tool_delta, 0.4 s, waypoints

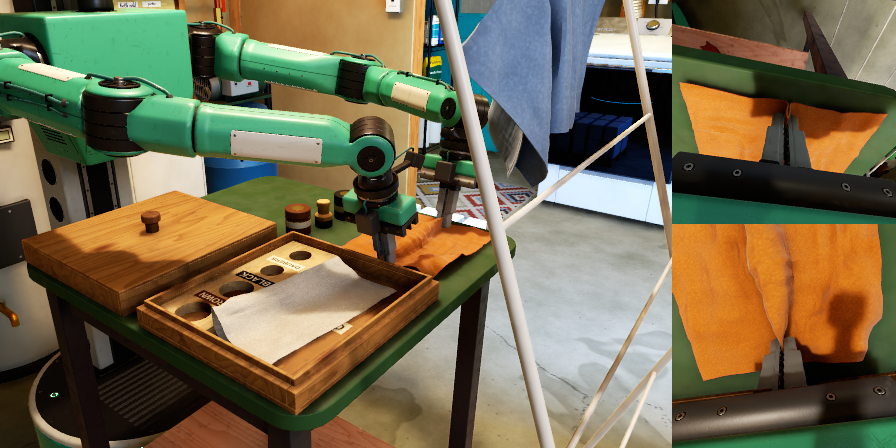R 81 419 855, 15 97 20, 79 0 -61, 3. L 204 419 1014, -16 96 -21, 79 0 -61, 3. Base. Camera 435, 0 39 92, 100 1 0

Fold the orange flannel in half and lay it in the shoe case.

R504501488500500500498 L499500488501501500502 B500500500
